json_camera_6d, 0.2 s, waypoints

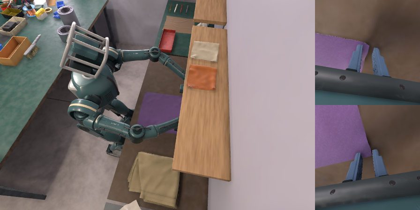R 170 197 1209, 2 53 85, 98 13 -11, 22. L 225 -64 1369, 2 53 85, 99 13 -11, 22. Base. Camera 1929, 0 -53 -85
{"right": {"position": [0.170, 0.197, 1.209], "rotation": [0.172, -0.838, 0.518, 0.985, 0.133, -0.112], "gripper": 0.022}, "left": {"position": [0.225, -0.064, 1.369], "rotation": [0.169, -0.835, 0.523, 0.985, 0.133, -0.106], "gripper": 0.022}, "base": [0.000, 0.000, 0.000]}

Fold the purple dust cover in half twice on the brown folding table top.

{"right": {"position": [0.180, 0.197, 1.208], "rotation": [0.172, -0.837, 0.519, 0.984, 0.118, -0.135], "gripper": 0.022}, "left": {"position": [0.235, -0.061, 1.368], "rotation": [0.169, -0.839, 0.517, 0.984, 0.117, -0.132], "gripper": 0.022}, "base": [0.000, 0.000, 0.000]}
